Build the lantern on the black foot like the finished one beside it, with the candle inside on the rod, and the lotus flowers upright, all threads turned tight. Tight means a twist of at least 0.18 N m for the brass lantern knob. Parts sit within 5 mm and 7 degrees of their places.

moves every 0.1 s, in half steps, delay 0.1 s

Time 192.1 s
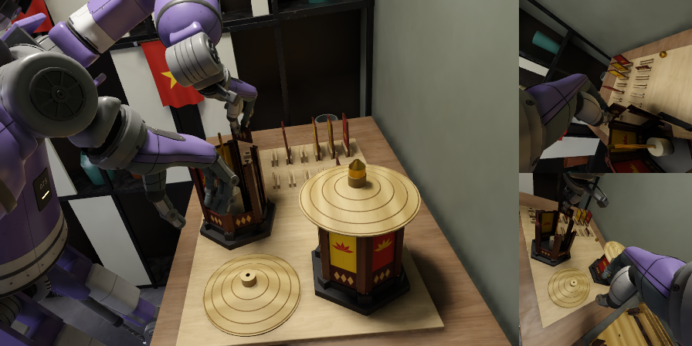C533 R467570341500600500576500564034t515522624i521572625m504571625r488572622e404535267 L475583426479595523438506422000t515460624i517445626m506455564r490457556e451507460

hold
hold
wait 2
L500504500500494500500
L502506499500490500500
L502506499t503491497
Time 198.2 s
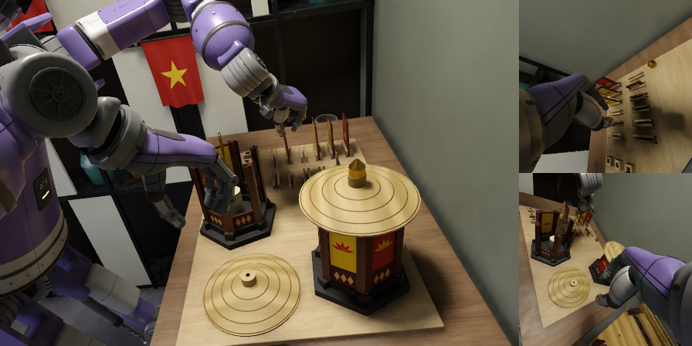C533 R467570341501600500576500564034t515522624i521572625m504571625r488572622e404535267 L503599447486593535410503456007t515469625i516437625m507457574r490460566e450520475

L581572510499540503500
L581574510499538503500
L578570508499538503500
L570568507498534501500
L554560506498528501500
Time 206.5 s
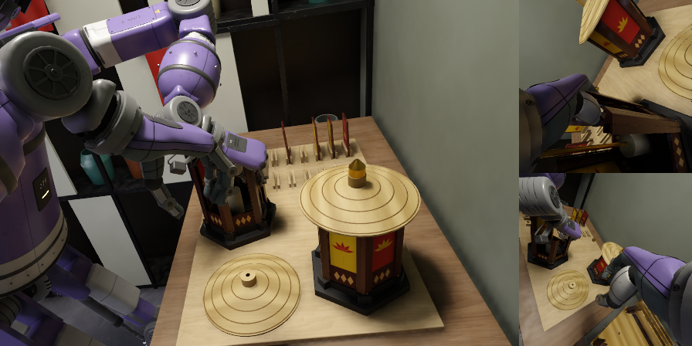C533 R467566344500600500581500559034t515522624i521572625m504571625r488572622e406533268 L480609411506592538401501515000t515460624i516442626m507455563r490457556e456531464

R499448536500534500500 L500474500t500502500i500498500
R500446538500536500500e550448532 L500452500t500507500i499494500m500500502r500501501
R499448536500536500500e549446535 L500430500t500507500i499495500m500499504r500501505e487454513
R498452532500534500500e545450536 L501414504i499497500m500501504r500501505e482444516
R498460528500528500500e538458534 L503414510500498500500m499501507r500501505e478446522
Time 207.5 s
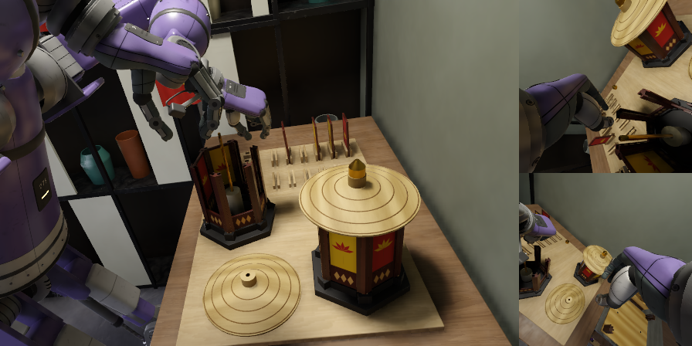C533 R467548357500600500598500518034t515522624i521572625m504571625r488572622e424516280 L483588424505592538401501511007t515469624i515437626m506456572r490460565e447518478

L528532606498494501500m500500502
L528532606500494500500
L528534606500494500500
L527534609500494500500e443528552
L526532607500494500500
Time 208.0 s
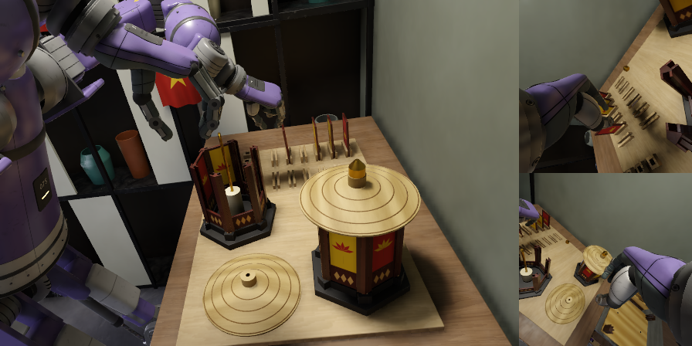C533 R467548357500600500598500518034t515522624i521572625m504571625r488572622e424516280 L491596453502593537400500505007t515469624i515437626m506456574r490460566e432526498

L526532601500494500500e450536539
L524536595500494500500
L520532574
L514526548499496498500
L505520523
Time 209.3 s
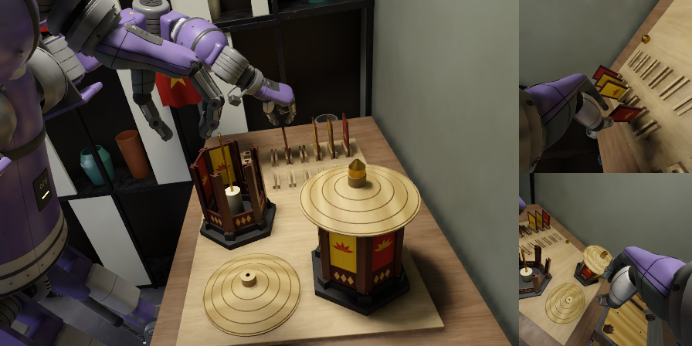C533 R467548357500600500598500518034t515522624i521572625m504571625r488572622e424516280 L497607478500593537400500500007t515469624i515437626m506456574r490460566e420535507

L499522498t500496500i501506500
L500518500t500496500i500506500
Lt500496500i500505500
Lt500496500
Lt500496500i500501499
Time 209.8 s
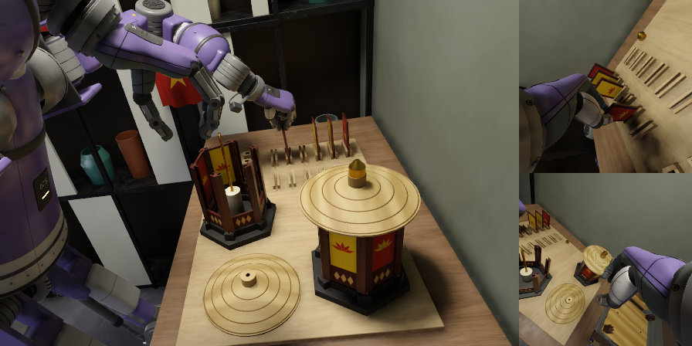C533 R467548357500600500598500518034t515522624i521572625m504571625r488572622e424516280 L497612477500593537400500501000t515463624i516444626m506456574r490460566e421537507

Lt500499499i501506498
L500494500t501495498i502510497m500500498r500500499
L500484500t501494497i502512496m500500497r500500497
L499464498500496500500m500500497
L498446492500492500500t500493498i501510497m500500497r500500497e499478498
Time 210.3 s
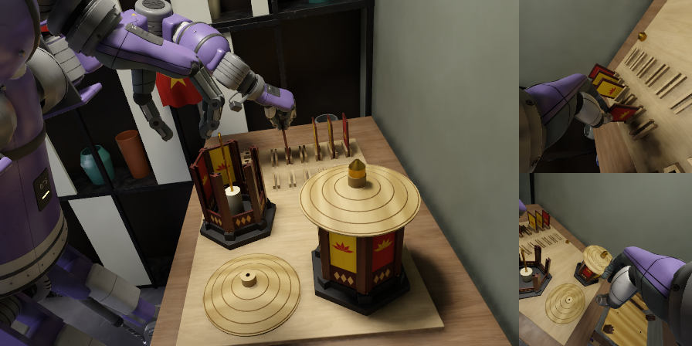C533 R467548357500600500598500518034t515522624i521572625m504571625r488572622e424516280 L497609478500593537400500500000t516461624i516446626m506456572r490460564e421536507

L491438480499484498500t500497499i501505498m500500497r500500497e506470494
L486432463497474499500t500496499i501505498m500500497
L477434442497466499500i501506498m500500497r500500497
L470432426497462499500m500500497r500499497
L465434417497460499500m500500497
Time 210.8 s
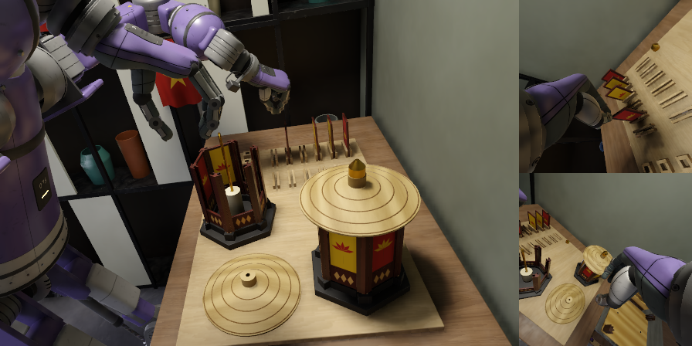C533 R467548357500600500598500518034t515522624i521572625m504571625r488572622e424516280 L494594470495593535401501483000t515460623i517449625m506456568r490460560e424529504

L464438415497460499500t501494498m500500497r500499498e563454440
L464440415497460499500t500498499i500503499m500499498r500499499
L464438415499460498500m500499500r500499500e555444423
L464440415498460501500i500502499m500500502r500500502e545424412
L463436413497458499500m500501503e531406402
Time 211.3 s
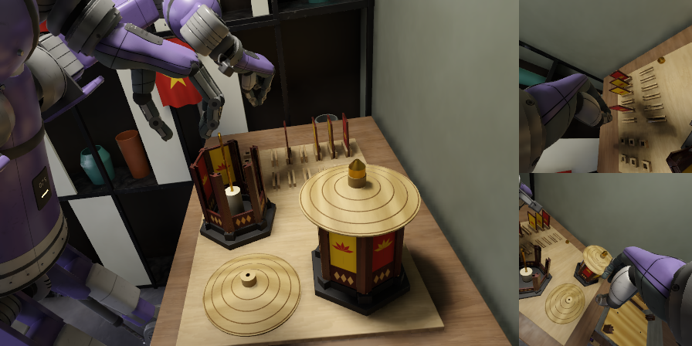C533 R467548357500600500598500518034t515522624i521572625m504571625r488572622e424515280 L484578448485594529414502450000t515461624i517450625m506455564r490458557e439518489

L465442419499460498500r500501502e515406398
R500498500 L467446423499464498500i501503499e507418403
L475466441499472498500t501497500m500500501r500500501e506454429
L483482461499480498500
L492500482i500503499
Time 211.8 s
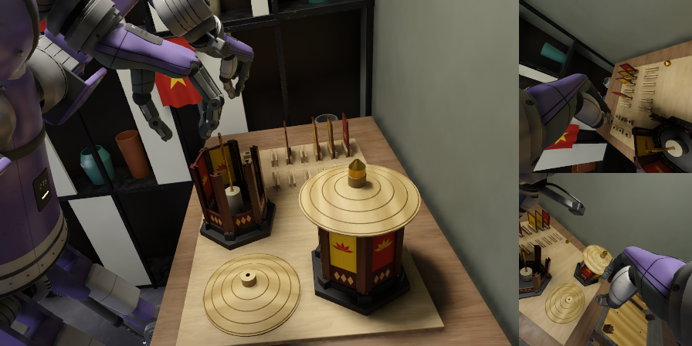C533 R467548356500600500598500518034t515522624i521572625m504571625r488572622e424516280 L475564428479595523435504424000t515461623i517449625m506456567r490459560e443498466

L498506494
hold
hold
hold
hold
hold
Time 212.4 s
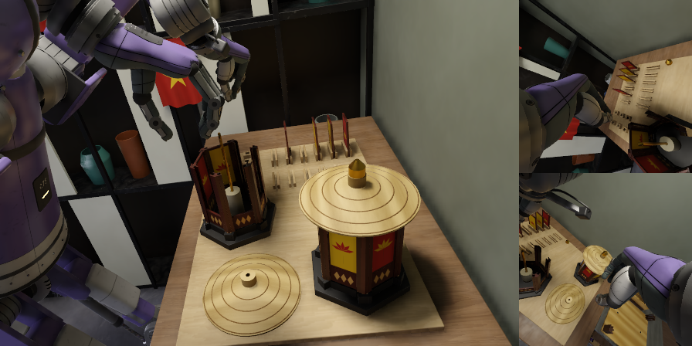C533 R467548357500600500598500518034t515522624i521572625m504571625r488572622e424516280 L474564426478595522438503422000t515461624i517449625m506456568r490459560e444498463

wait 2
L504504507500502500500t500498499i500502499m500500501r500500501
L507510517501508502500t500502500i500497500m500500503r500501503
L516524537501518502500t500507500i499491500m500500505r500501505
L526538555501526502500t500508500i499489500m500500505r500501505
L532552567501534502500
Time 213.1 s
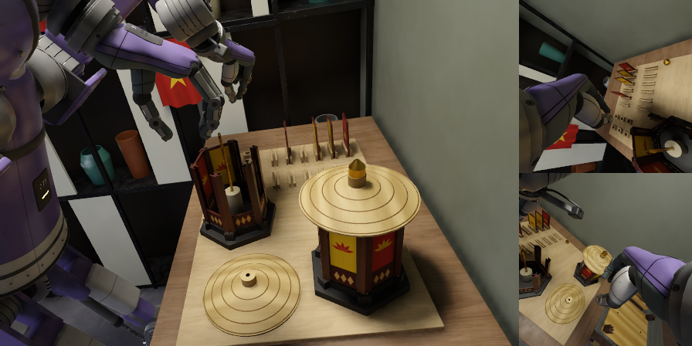C533 R467548356500600500598500518034t515522624i521572625m504571625r488572622e424516280 L477568431479595524431503427000t515464624i516444625m506456572r490460564e444499467

L534558573501538504500e479534570
L535562577501540504500e471534572
L535560577501540502500e467542574
L533562577503540501500e465566581
L533560577503538501500e459582583
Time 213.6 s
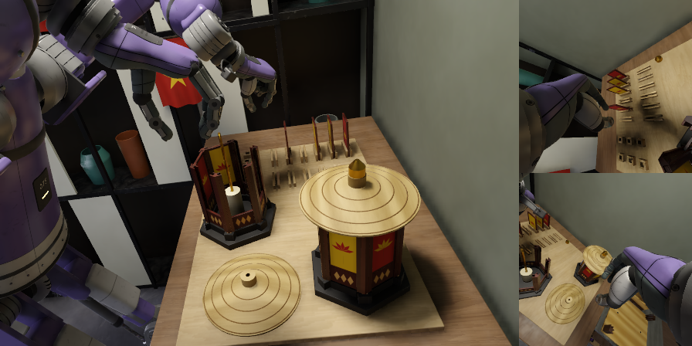C533 R467548357500600500598500518034t515522624i521572625m504571625r488572622e424516280 L486583451485594531411501455007t515469624i516438625m506456574r490460566e438509485

L537564581503538501500e454588578
L537562581503540501500e448572565
L533562577503538501500e447558551
L530558568502534499500e452552541
L525548553502526499500e465542528
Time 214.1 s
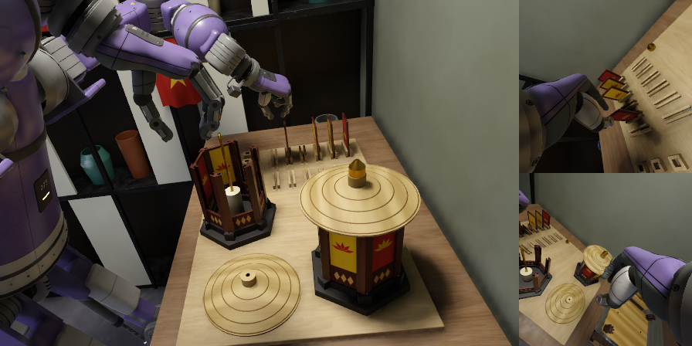C533 R467548357500600500598500518034t515522624i521572625m504571625r488572622e424516280 L495599471495593537401499488007t515469624i516438625m506456574r490460566e426528503

L517544539502518499500e480526515
L508530518500510500500
L506510504
hold
hold
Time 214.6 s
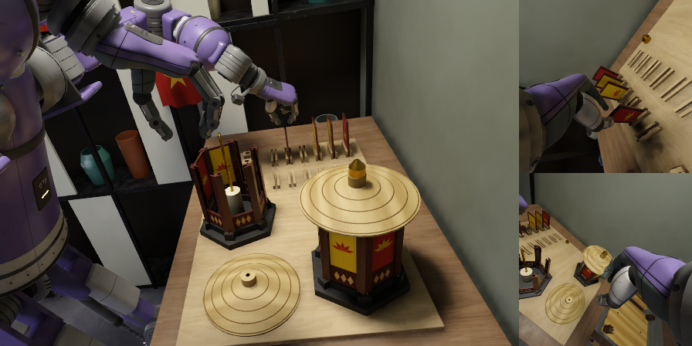C533 R467548357500600500598500518034t515522624i521572625m504571625r488572622e424516280 L499607478499593538400499500007t515469624i516438625m506456574r490460566e422534506

L500500500
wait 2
L499510498499500498500t500496500i500503500
L497520499
L497522499i500504500
L500516500t500497500i500504500
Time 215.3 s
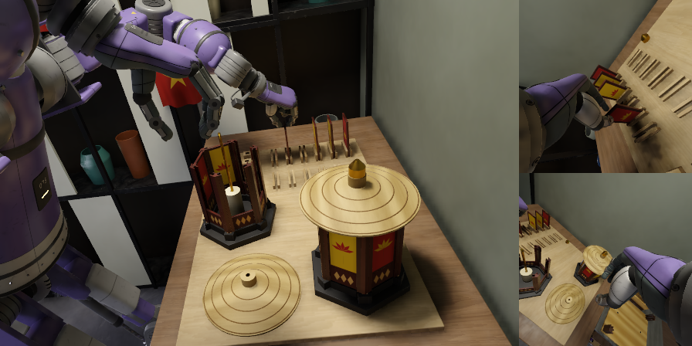C533 R467548357500600500598500518034t515522624i521572625m504571625r488572622e424516280 L499610477500593537400500500002t515465624i516440625m506456574r490460566e422536506

L500510500i500504500
Lt500497500i501504500
Lt500497500i501504500
Li501504500
Lt499500500i500501500
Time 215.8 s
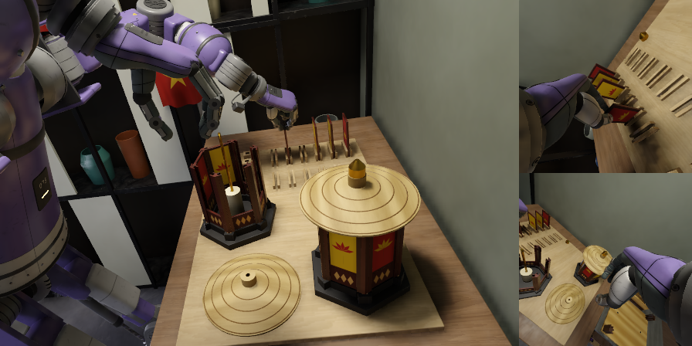C533 R467548357500600500598500518034t515522624i521572625m504571625r488572622e424516280 L499611477500593537400500500000t515463624i517445626m506456574r490460566e422536506

L500498500t500496499i500505498m500500499r500500499
L500494500t501493498i501507497m500500497r500500497
L500484500
L499466498500498500500t501492498i501507498m500500497r500500497
L498448494500494500500m500500497r500500497
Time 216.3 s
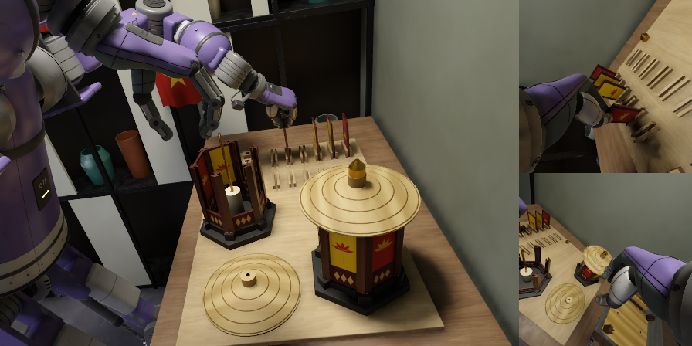C533 R467548357500600500598500518034t515522624i521572625m504571625r488572622e424516280 L499609477500593537400500499000t515462624i517446625m506456571r490460563e422536506

L492436482499484498500m500500497
L484430463497474499500m500500497r500500497e518466486
L475432441497466499500
L469432424497462499500m500500497r500499497
L465438417497460499500
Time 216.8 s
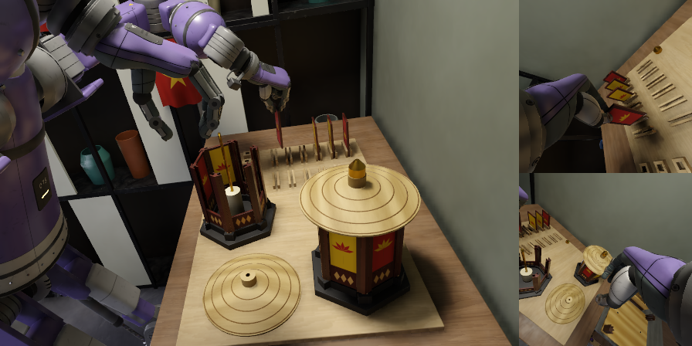C533 R467548357500600500598500518034t515522624i521572625m504571625r488572622e424516280 L494592468494594535402502479000t515462624i516446626m506456567r490460559e425529504

L462438414497458499500e563458442
L460438414497458499500m500499498r500499499e560456432
Re496496499 L461436412497460499500e555442423
L462438414497460499500e544422410
L460440414500460500500e531408402
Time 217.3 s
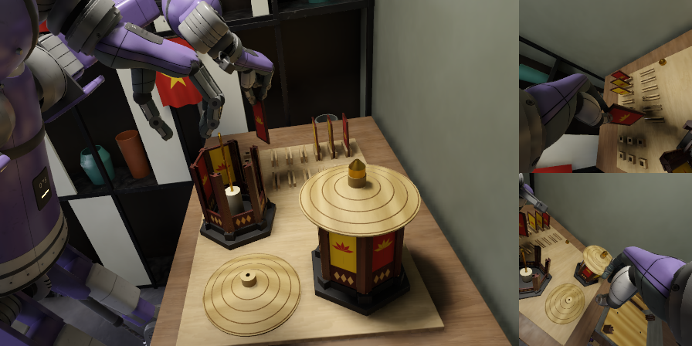C533 R467548357500600500598500518034t515522624i521572625m504571625r488572622e424515280 L482575444484595528418503443000t515462624i516446626m506455564r490458557e441514484

L463440417499460498500e515402396
L465450423499462498500e507420405
L474464439499470498500e506452429
L483484459500480500500e507480458
L492500482498490501500
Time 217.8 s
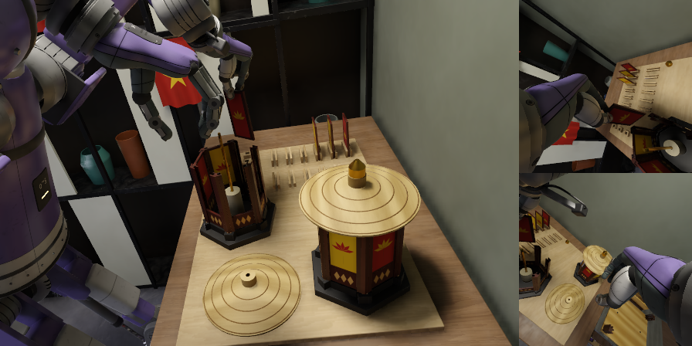C533 R467548356500600500598500518034t515522624i521572625m504571625r488572622e424515280 L475564427479595522437504423000t515462624i516446626m506455564r490458557e443498465

L498504494
hold
hold
hold
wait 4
L500502500
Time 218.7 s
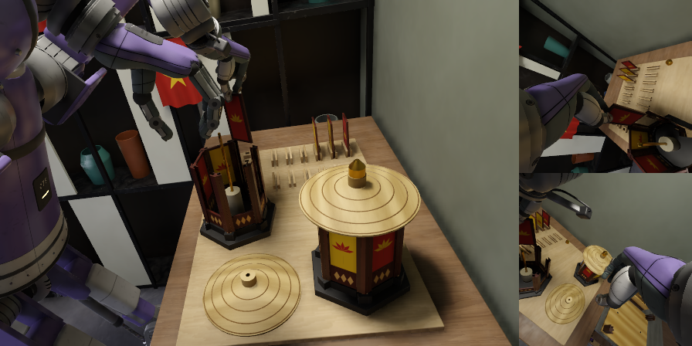C533 R467548357500600500598500518034t515522624i521572625m504571625r488572622e424515280 L474564426478595521439503421000t515462624i516446626m506455564r490458557e444498463

L503506501500498500500e496490493
L503508501e494486489
L501506502e493486492
L499508503
R500500500 L497510503
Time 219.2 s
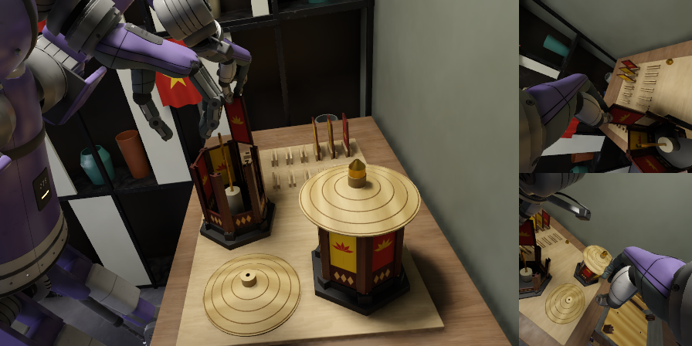C533 R467548357500600500598500518034t515522624i521572625m504571625r488572622e424515280 L474566426478595521439503420000t515462624i516446626m506455564r490458557e443495462

L497510503
L500510500
hold
hold
hold
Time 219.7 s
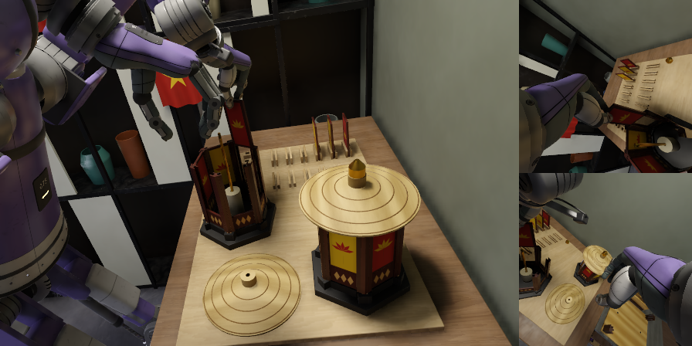C533 R467548357500600500598500518034t515522624i521572625m504571625r488572622e424515280 L474568426478595521439503420000t515462624i516446626m506455564r490458557e444496462

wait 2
L501506497503500501500
L505512496506500504500
L508528493509498508500
L508546491507498508500
L506568494504500505500
L503582497503500501500
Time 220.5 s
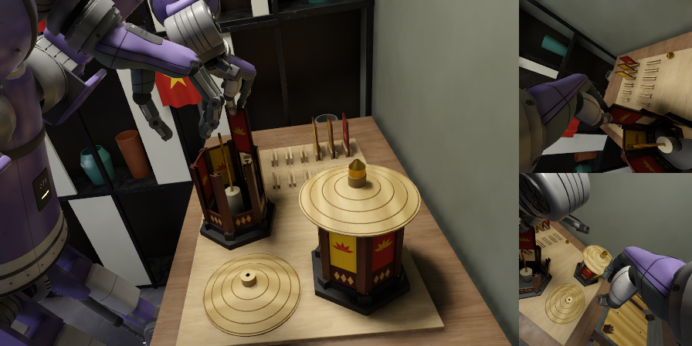C533 R467548357500600500598500518034t515522624i521572625m504571625r488572622e424515280 L475573425473593525440504420000t515462624i516446626m506455564r490458557e447500457

L500582500e525540481
L500572500500500500500e520536485
L500550500e514526491
L500528500
L500512500
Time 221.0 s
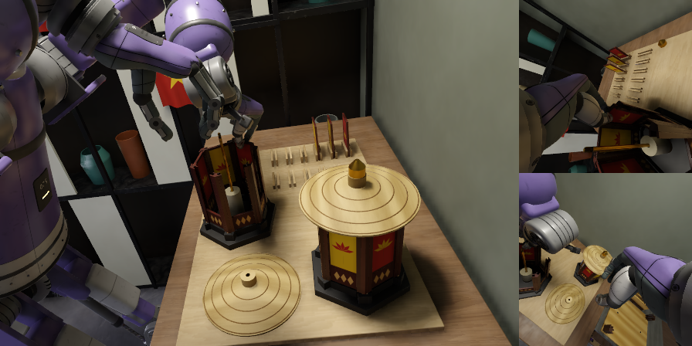C533 R467548357500600500598500518034t515522624i521572625m504571625r488572622e424515280 L475592425472592526440505420000t515462624i516446626m506455564r490458557e454510453

hold
hold
hold
Lt501496499i501503499
Lt499500500i500501500
Lt500501500i500499500
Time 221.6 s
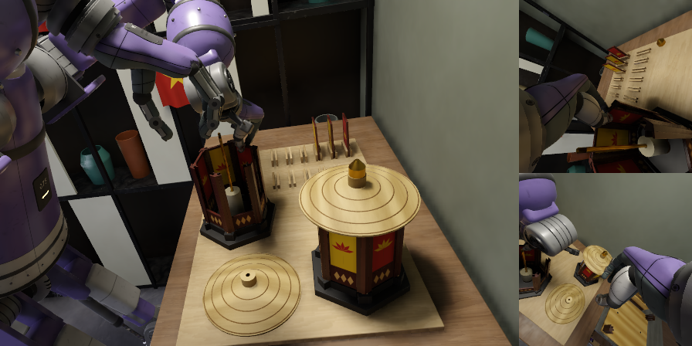C533 R467548357500600500598500518034t515522624i521572625m504571625r488572622e424515280 L475594425472593526440505420000t515462624i516446626m506455564r490458557e454511453

Lt500502500i499498500
Lt501502500
Lt500503500i499497500
Lt500505500i499493500m500500502r500501503
Lm500503505r500501505
